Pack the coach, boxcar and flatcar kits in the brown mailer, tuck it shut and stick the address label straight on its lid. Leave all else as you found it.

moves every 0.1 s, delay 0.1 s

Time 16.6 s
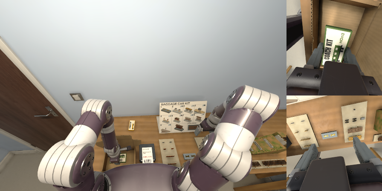C544 R603670327500600500600500505094e575557296 L456707299500600500495500600054e457580306

L499530501
L499528500
L499525498
L499521499
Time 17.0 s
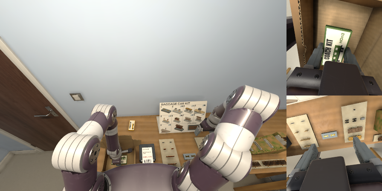C544 R603670327500600500600500505094e575557295 L456720299499600499495501600054e458594311

L499518498
L500513499
L500509499500500500515
L499504499500500500514
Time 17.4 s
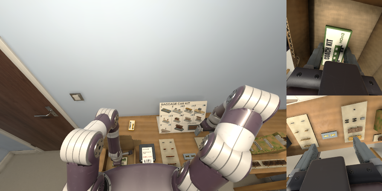C544 R603670327500600500600500505094e575557296 L456728299499600500495500600054e458603313

hold
hold
hold
hold
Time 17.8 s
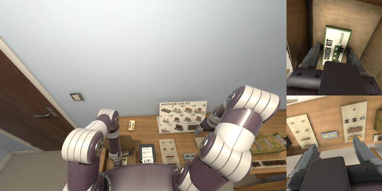C544 R603670327500600500600500505094e575557296 L456730299499600500495500600068e458604314

hold
L497485499
L493469497
L485459495
L475455493
